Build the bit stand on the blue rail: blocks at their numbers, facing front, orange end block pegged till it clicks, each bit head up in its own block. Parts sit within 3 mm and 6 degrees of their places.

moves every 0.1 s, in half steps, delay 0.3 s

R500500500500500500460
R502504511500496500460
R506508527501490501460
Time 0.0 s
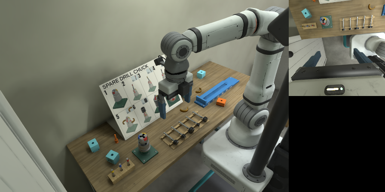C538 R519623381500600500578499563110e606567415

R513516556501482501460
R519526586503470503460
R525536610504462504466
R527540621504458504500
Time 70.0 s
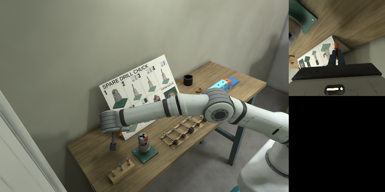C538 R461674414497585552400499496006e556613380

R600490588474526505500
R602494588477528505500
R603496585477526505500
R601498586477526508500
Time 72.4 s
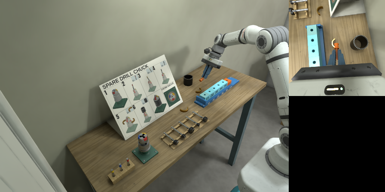C538 R582681513455585471443498582006e624594444

R578548567489516518500
R556546549492512512500
R533540530495508507500
R514528512
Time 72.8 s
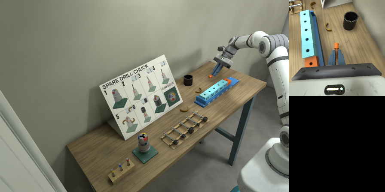C538 R600689529440574470455499589006e636608458

R503518503
R500506500
R499502499500500500523
hold
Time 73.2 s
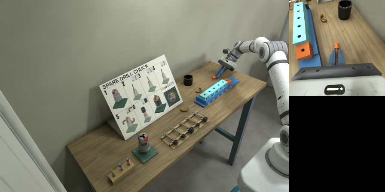C538 R607697534435570471459500591006e642619465

hold
hold
hold
hold
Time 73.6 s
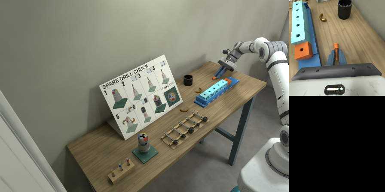C538 R606697534435570471459500591017e642620465

hold
hold
R500496500506500489500
R500494500511500476500
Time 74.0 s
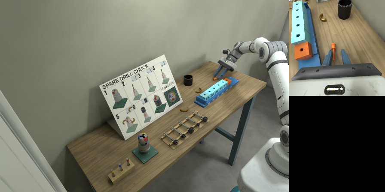C538 R606697534435570471459500591029e642620465

R494492497519500458500
R493494495526500443500
R490492495533500432500
R489490494534500428500
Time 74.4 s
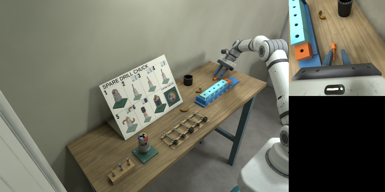C538 R606697534443578474459500591029e641616464

R489492497533502426500
R489494497533502426500
R492498497534500425500
R493500495534500425500
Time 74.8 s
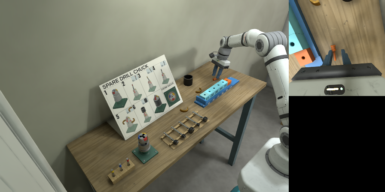C538 R604695533486599494459500591029e629603453

R493500495531502428500
R492502497530502432500
R492502500523500449500
R493504498517500465500
